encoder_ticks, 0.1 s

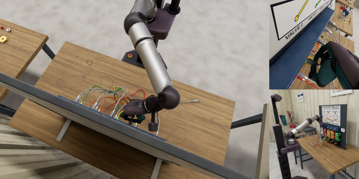R joints -11 66 57 36 90 -100 -54, 725 192 298, 29 4 -96, 11 -99 -1, 2, tips 17 34 106, 18 58 108, 7 45 63, -10 43 56, -22 42 51. Torso joints 701. Base. Camera 837 254 998, -34 -14 -93, -39 92 0
1919,2797,2701,2461,3075,909,1435,2,17,34,106,18,58,108,7,45,63,-10,43,56,-22,42,51,701,0,0,2048

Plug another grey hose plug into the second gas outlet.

1898,2815,2694,2407,3066,914,1406,0,21,53,94,22,40,96,7,45,63,-10,43,56,-22,42,50,701,0,0,2048
